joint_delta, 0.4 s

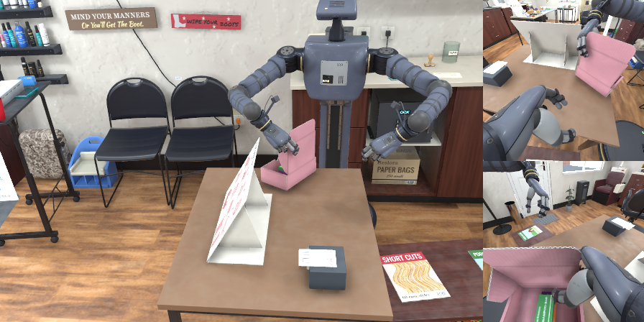R joints 68 37 -60 74 105 -76 -5, 575 -124 983, -46 31 -83, 68 73 -9, 46, tips 15 16 124, 24 76 125, 6 78 125, -10 41 59, -21 41 54. L joints 79 43 -79 65 123 -75 -21, 582 194 984, -48 -30 -83, -64 76 9, 50, tips 15 -14 124, 24 -79 125, 6 -80 126, -10 -40 66, -21 -39 60. Torso joints 692. Base. Camera 2126 163 1828, -83 -27 -49, -27 96 -6

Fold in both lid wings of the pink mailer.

R499502500504500501502504t500498500i500503500m500502500r500499503l500500503 L500501500501500501501499t500500500i500500500r500500500l500500500 B500500500
